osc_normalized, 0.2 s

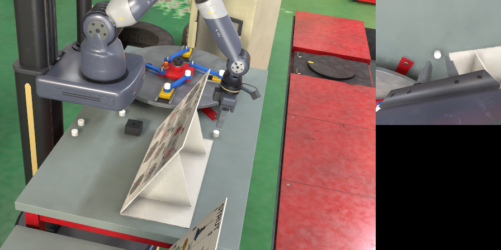R 462 3 63, -13 -2 -99, 16 -99 0, 35. Base. Camera 546 -1459 1011, -11 82 -56, 98 19 9

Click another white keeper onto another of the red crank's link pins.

[-0.012, 0.006, -0.141, 0.006, -0.003, 0.000, 0.36, 0.000, 0.000, 0.000]
